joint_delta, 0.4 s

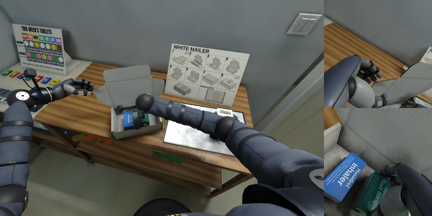R joints 47 17 -64 91 20 -83 62, 566 -29 51, -7 0 -100, 100 -2 -7, 90, tips 15 -6 125, 21 98 125, 4 99 125, -13 94 122, -27 93 108. L joints 36 27 -9 78 79 -65 28, 652 183 215, -4 -91 -42, -100 0 9, 36, tips 15 -21 124, 21 -72 125, 4 -72 125, -12 -73 121, -28 -75 109. Torso joints 728. Base. Head -14 50. Camera 125 -19 635, 62 -16 -77, -24 -97 0

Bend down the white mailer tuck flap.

R500500500499500500500504t500499500i500503500m500502500r500508500l499509496 L500500500500500500500501t500500500i500499500m500500500r500500500l500500500 B500500500 E500500
